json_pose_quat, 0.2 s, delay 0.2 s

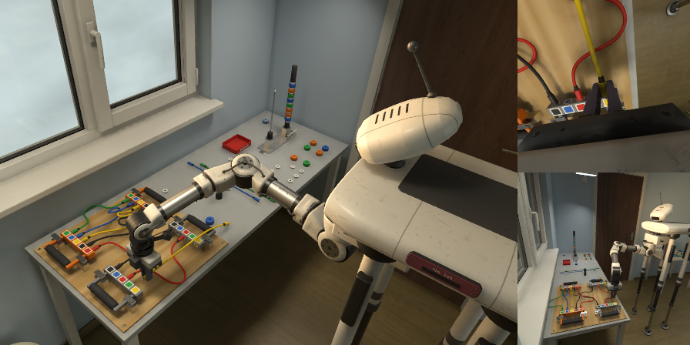R 733 309 87, 0 -1 -100, -100 2 0, 12. Base. Camera 6 824 1155, 44 -67 -60, -81 -59 7
{"arm": {"position": [0.733, 0.309, 0.087], "rotation": [0.002, 0.698, -0.716, 0.005], "gripper": 0.012}, "base": [0.000, 0.000, 0.000]}

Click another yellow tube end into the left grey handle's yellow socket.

{"arm": {"position": [0.734, 0.315, 0.055], "gripper": 0.000}}
